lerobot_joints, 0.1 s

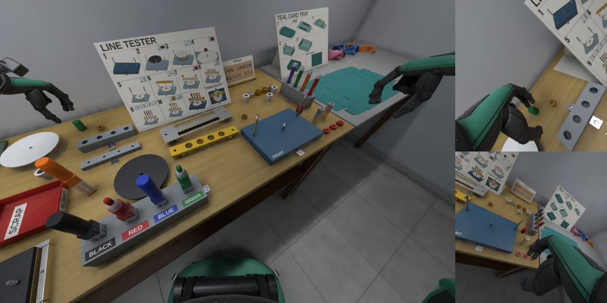R joints 123 93 -94 109 92 -70 5, 488 -417 201, -1 0 -100, 98 21 -1, 46, tips 15 16 124, 24 77 125, 6 77 126, -10 41 66, -22 39 59. L joints 102 78 -89 79 85 -56 9, 587 519 118, -1 -1 -100, -99 -11 1, 48, tips 15 -15 124, 23 -78 125, 7 -78 125, -10 -40 66, -21 -39 59. Torso joints 187. Base. Camera 168 -2 426, 63 -2 -78, -3 -100 1
{"right_j1.pos": 122.6, "right_j2.pos": 92.8, "right_j3.pos": -94.5, "right_j4.pos": 108.7, "right_j5.pos": 91.6, "right_j6.pos": -69.8, "right_j7.pos": 4.7, "right_grip.pos": 48, "right_thumb_x.pos": 14.7, "right_thumb_y.pos": 15.9, "right_thumb_z.pos": 124.1, "right_index_x.pos": 23.7, "right_index_y.pos": 77.2, "right_index_z.pos": 125.2, "right_middle_x.pos": 6.1, "right_middle_y.pos": 77.4, "right_middle_z.pos": 125.7, "right_ring_x.pos": -9.8, "right_ring_y.pos": 40.6, "right_ring_z.pos": 65.6, "right_little_x.pos": -21.6, "right_little_y.pos": 39.4, "right_little_z.pos": 59.5, "left_j1.pos": 102.2, "left_j2.pos": 78.2, "left_j3.pos": -88.8, "left_j4.pos": 79.4, "left_j5.pos": 84.9, "left_j6.pos": -55.8, "left_j7.pos": 9.1, "left_grip.pos": 50, "left_thumb_x.pos": 15.5, "left_thumb_y.pos": -15.1, "left_thumb_z.pos": 124.5, "left_index_x.pos": 23.5, "left_index_y.pos": -78.0, "left_index_z.pos": 125.0, "left_middle_x.pos": 6.7, "left_middle_y.pos": -77.6, "left_middle_z.pos": 125.1, "left_ring_x.pos": -9.5, "left_ring_y.pos": -40.1, "left_ring_z.pos": 66.1, "left_little_x.pos": -21.1, "left_little_y.pos": -38.8, "left_little_z.pos": 59.2, "t1.pos": 187.5, "forward.pos": 0.0, "left.pos": 0.0, "turn_left.pos": 0.0}

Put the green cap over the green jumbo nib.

{"right_j1.pos": 122.6, "right_j2.pos": 92.8, "right_j3.pos": -94.5, "right_j4.pos": 108.7, "right_j5.pos": 91.7, "right_j6.pos": -69.8, "right_j7.pos": 4.7, "right_grip.pos": 49, "right_thumb_x.pos": 15.3, "right_thumb_y.pos": 15.1, "right_thumb_z.pos": 124.2, "right_index_x.pos": 23.7, "right_index_y.pos": 77.3, "right_index_z.pos": 125.2, "right_middle_x.pos": 6.1, "right_middle_y.pos": 77.4, "right_middle_z.pos": 125.7, "right_ring_x.pos": -9.8, "right_ring_y.pos": 41.3, "right_ring_z.pos": 65.1, "right_little_x.pos": -21.4, "right_little_y.pos": 38.9, "right_little_z.pos": 59.7, "left_j1.pos": 99.3, "left_j2.pos": 71.1, "left_j3.pos": -89.4, "left_j4.pos": 67.0, "left_j5.pos": 84.1, "left_j6.pos": -52.3, "left_j7.pos": 9.9, "left_grip.pos": 49, "left_thumb_x.pos": 15.4, "left_thumb_y.pos": -15.4, "left_thumb_z.pos": 124.5, "left_index_x.pos": 23.5, "left_index_y.pos": -78.0, "left_index_z.pos": 125.0, "left_middle_x.pos": 6.8, "left_middle_y.pos": -77.6, "left_middle_z.pos": 125.0, "left_ring_x.pos": -9.6, "left_ring_y.pos": -40.3, "left_ring_z.pos": 65.4, "left_little_x.pos": -20.4, "left_little_y.pos": -38.9, "left_little_z.pos": 58.4, "t1.pos": 187.5, "forward.pos": 0.0, "left.pos": 0.0, "turn_left.pos": 0.0}
